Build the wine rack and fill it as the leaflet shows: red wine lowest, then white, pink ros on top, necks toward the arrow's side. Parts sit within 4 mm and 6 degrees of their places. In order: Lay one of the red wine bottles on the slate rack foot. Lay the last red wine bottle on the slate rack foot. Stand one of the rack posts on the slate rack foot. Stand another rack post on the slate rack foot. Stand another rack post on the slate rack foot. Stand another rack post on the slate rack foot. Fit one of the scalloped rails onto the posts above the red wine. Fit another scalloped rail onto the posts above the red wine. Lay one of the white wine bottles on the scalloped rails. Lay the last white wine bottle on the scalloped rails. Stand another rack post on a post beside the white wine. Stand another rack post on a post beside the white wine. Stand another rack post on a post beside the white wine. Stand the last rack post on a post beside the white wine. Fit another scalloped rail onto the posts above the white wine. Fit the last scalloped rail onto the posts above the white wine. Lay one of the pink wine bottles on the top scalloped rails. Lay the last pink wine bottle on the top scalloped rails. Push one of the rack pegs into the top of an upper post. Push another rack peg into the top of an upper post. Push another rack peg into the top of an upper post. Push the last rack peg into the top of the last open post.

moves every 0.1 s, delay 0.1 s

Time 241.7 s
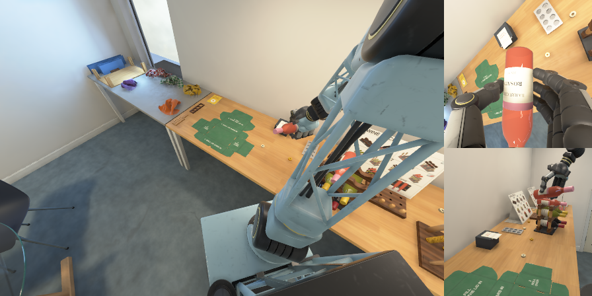C551 R599641396508586551532546417050t500463675i530536678m500537678r470532678e547504288

R551499450493493487500
R551499450493492487500
R552499449493492487500
R552499449493493487500
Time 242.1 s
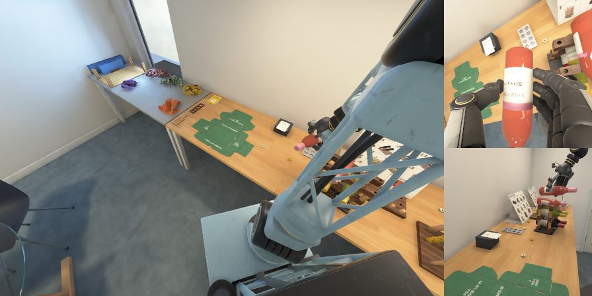C551 R619641376519587545548532419050t500463675i530536678m500537678r470532678e547504282

R552499450492493487500
R551499450492493488500
R552500450492493489500
R551502450493494491500
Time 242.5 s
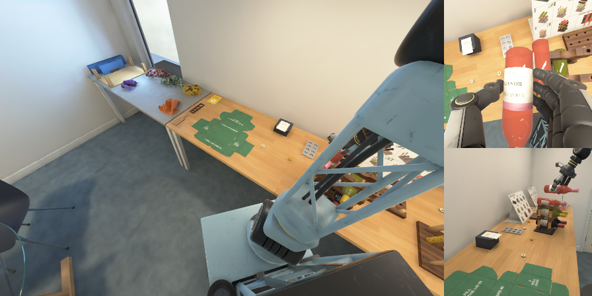C551 R640641355529587540561515422051t500463675i530536678m500537678r470532678e549503279

R550505451494496493500
R545511456495497495500
R536517464e530506513
R524520476498500498500
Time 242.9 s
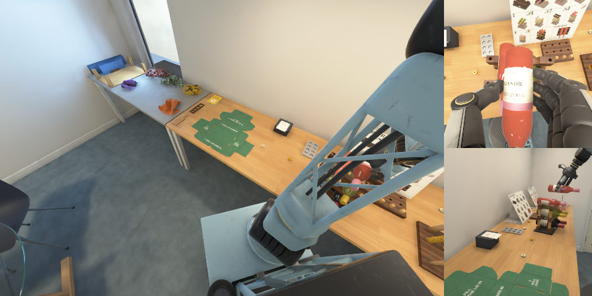C551 R660644336536586536568502427050t500463675i530536678m500537678r470532678e556505283

R514520485
R506516492
R500506498500500500500
R498501499
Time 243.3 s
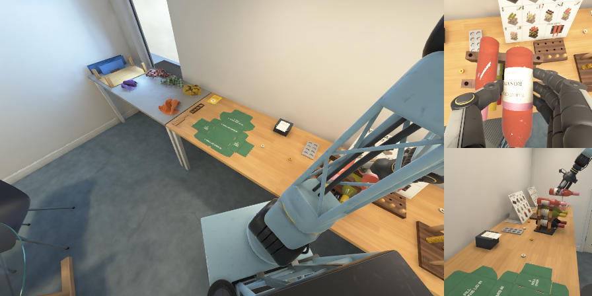C551 R667652329537586535568500427051t500463675i530536678m500537678r470532678e565507287

hold
hold
hold
R499498500
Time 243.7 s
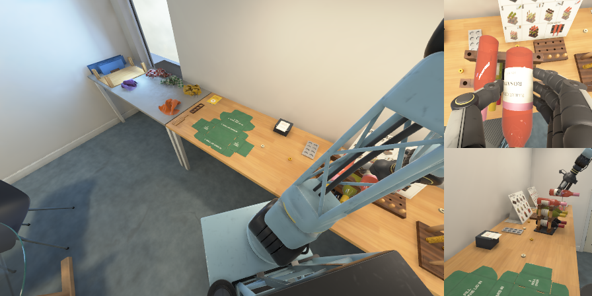C551 R667652329537586535568500427051t500463675i530536678m500537678r470532678e566507287

hold
hold
hold
R505503505
R512508511
